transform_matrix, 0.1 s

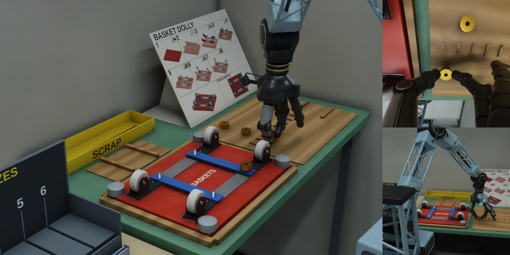R 646 -269 49, 0 -4 -100, 12 -99 4, 22, tips 0 -25 175, 30 103 173, 0 21 177, -30 104 172. Base. Camera -117 961 695, 60 -69 -40, -76 -66 1
matrix: 0.993 0.118 -0.003 0.646 0.118 -0.992 -0.037 -0.269 -0.008 0.036 -0.999 0.049; gripper: 0.022; thumb: 0.000 -0.025 0.175; index: 0.030 0.103 0.173; middle: 0.000 0.021 0.177; ring: -0.030 0.104 0.172
base: 0.000 0.000 0.000

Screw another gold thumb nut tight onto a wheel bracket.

matrix: 0.990 0.144 -0.002 0.644 0.143 -0.989 -0.037 -0.263 -0.008 0.036 -0.999 0.080; gripper: 0.008; thumb: 0.000 -0.014 0.172; index: 0.030 0.098 0.175; middle: 0.000 0.005 0.171; ring: -0.030 0.099 0.175
